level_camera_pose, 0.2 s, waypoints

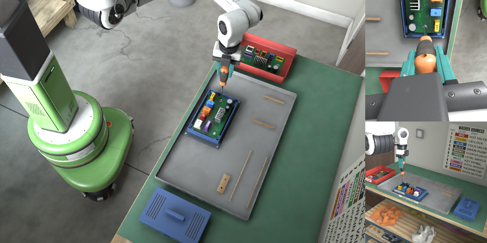R 147 980 786, -1 100 -4, -97 0 25, 31. Base. Camera 1187, -1 86 51, 100 1 0
R537745446499600496403500525031 B500500500

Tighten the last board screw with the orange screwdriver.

R536745446501600497403500475000
